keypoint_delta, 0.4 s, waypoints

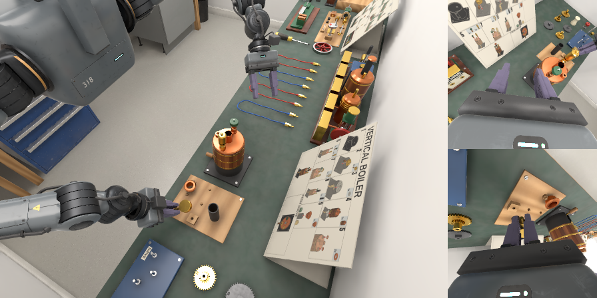R -169 683 250, 48 84 24, -27 -12 96, 12. L 118 509 562, 13 64 -75, -98 -3 -19, 52. Base. Camera 779, -2 82 57, 100 2 0

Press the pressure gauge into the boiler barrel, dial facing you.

R558457490535420602526423571 L474495417438485512439485465 B500500500
